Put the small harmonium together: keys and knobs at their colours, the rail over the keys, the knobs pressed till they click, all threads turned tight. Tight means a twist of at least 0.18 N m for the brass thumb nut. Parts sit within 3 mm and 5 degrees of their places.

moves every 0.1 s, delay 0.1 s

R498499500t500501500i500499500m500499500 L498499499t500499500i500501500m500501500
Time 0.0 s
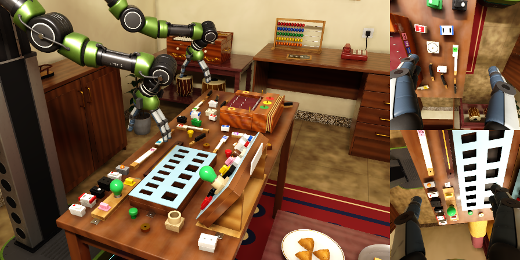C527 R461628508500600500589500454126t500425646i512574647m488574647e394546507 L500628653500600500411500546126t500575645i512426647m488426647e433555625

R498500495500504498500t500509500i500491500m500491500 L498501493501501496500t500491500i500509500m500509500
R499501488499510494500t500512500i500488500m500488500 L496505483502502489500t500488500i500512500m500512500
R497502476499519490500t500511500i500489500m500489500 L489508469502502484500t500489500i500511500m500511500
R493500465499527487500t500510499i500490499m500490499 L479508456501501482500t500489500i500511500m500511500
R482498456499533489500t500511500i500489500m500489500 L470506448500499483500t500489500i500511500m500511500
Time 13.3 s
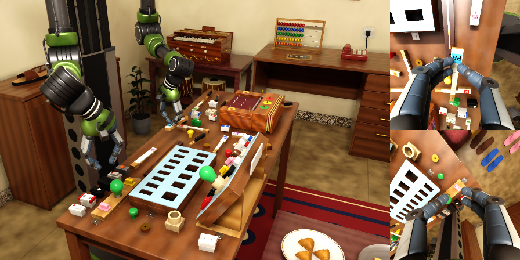C527 R438621449500600500412500452024t500479645i512520647m488520647e396573523 L479647570509599486416515553006t500512645i512489647m488489647e448573643

L557495527498526488500
L555496533502527489500
L550496540506528491500
L545495546509528494500
L540494551512527497500
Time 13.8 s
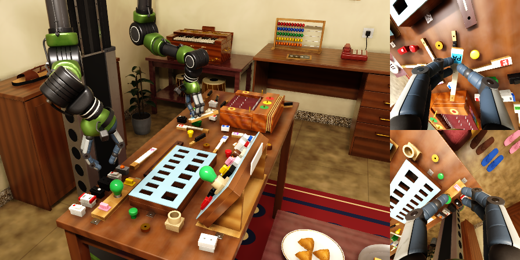C527 R438621449500600500412500452024t500479645i512520647m488520647e396573523 L503644583517597480446526580006t500512645i512489647m488489647e443573641

L536492554513526500500
L533491556514524502500
L531491557513523504500
L531491557512523506500
L532491557510523507500
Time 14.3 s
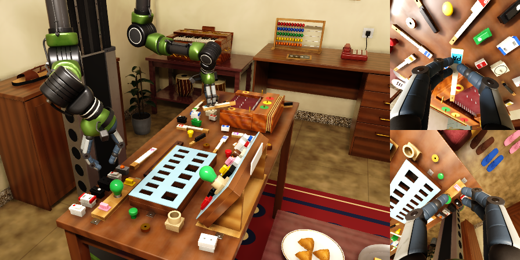C527 R438621449500600500412500452024t500479645i512520647m488520647e396573523 L518641606509599492479510597006t500512645i512489647m488489647e442573636

L536492554508523506500
L540493551506524504500
L544495547504525502500
L547496544502526500500
L547498541501525499500
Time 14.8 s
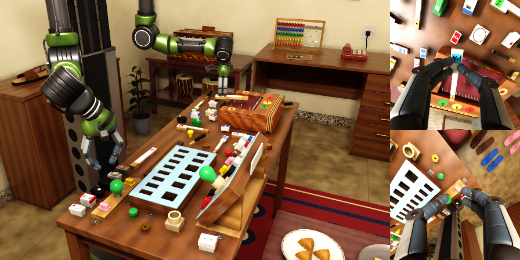C527 R438621449500600500412500452024t500479645i512520647m488520647e396573523 L535638628500600499514501599006t500512645i512489647m488489647e448574630

L543501537501523499500
L530509526501516499500
L517515514501509499500
L507514505500504499500
L502509502
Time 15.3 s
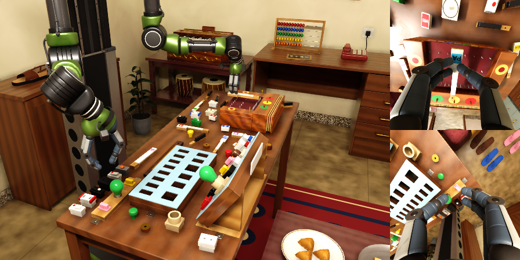C527 R439620449500600500412500452024t500479645i512520647m488520647e396573523 L549641640499600500539500592006t500512645i512489647m488489647e457574628

hold
hold
hold
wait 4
L498505501
L498510501
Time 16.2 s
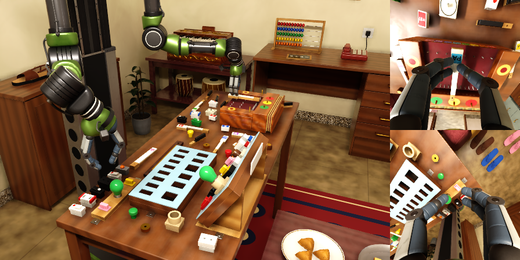C527 R438621449500600500412500452024t500479645i512520647m488520647e396573523 L550642640500600500540500592006t500512645i512489647m488489647e457574628

L498513501
L499512501
L499510501
L499508501
L500508501
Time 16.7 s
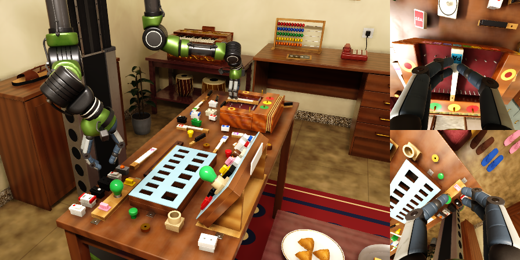C527 R438620449500600500412500452024t500479645i512520647m488520647e396573523 L549647640500600500540500592006t500512645i512489647m488489647e457574628

L500507501
hold
L499502500
hold
hold
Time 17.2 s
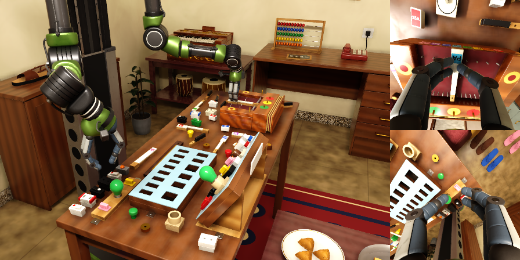C527 R438621449500600500412500452024t500479645i512520647m488520647e396573523 L549650640500600500540500592006t500512645i512489647m488489647e458574628

hold
hold
Lt500497498i500502498m500502498
Lt500502499i500498499m500498499
Lt500506500i500494500m500494500
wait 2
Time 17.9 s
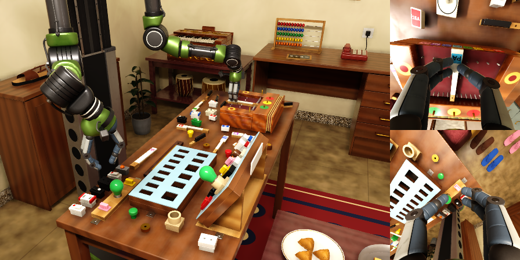C527 R438621449500600500412500452024t500479645i512520647m488520647e396573523 L549650640500600500540500592009t500514645i512488646m488488646e458574628

hold
hold
L499498501
L498490499500501500500
L494482495500503500500
L483482483500508500500
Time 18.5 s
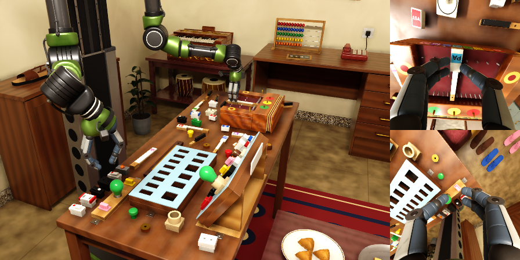C527 R438621449500600500412500452024t500479645i512520647m488520647e396573523 L549649640500600500540500592018t500518645i512483647m488483647e458574628

L470487471500514500500
L460495461500519500500
L455500456500521500500
L454504454500522500500
L454506454499522500500
